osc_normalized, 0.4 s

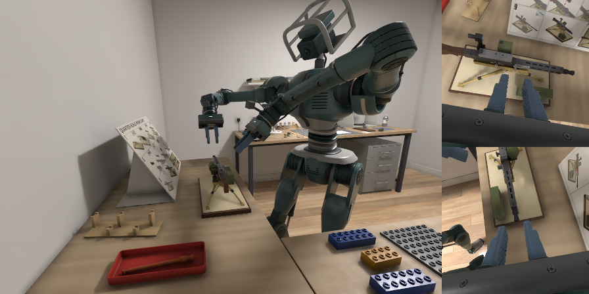R 463 -224 161, 32 53 -79, 87 -50 1, 26. L 488 -35 163, 61 -38 -69, -53 -85 0, 22. Base. Camera 960 476 345, -59 -77 -24, -78 62 -4

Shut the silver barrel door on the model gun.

[-0.066, -0.110, 0.162, -0.004, -0.005, -0.002, 0.53, -0.108, 0.070, 0.159, 0.000, 0.000, 0.000, 0.59, 0.000, 0.000, 0.000]
